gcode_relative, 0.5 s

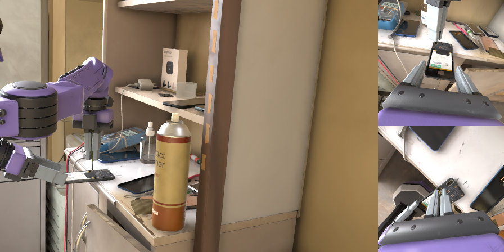R 554 77 51, 0 0 -100, 85 -53 0, 7. L 459 54 17, 91 -5 -41, -5 -100 0, 72. Camera 237 -937 350, 50 84 -19, 86 -50 7

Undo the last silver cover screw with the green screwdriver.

T1 G91 G1 X0.1 Y0.1 Z11.2 A0.0 B-0.1 C18.7 S0.3
T2 G91 G1 X0.0 Y0.0 Z0.0 A0.0 B0.0 C0.0 S69.2
